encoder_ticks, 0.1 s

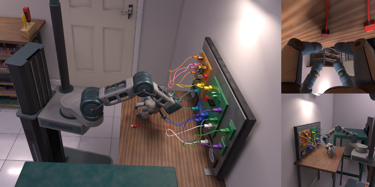R joints 30 -46 57 81 -72 62 -126, 417 174 71, -66 28 -70, -73 -46 51, 45, tips 0 -32 157, 32 0 157, 0 32 157, -32 0 157. Torso joints 580. Base. Camera 528 -918 1068, -9 78 -62, 98 18 9
2394,1520,2697,2972,1229,2751,619,45,0,-32,157,32,0,157,0,32,157,-32,0,157,580,0,0,2048

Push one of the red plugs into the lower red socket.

2416,1496,2701,2986,1253,2720,617,44,0,-32,157,32,0,158,0,32,157,-31,0,158,580,0,0,2048
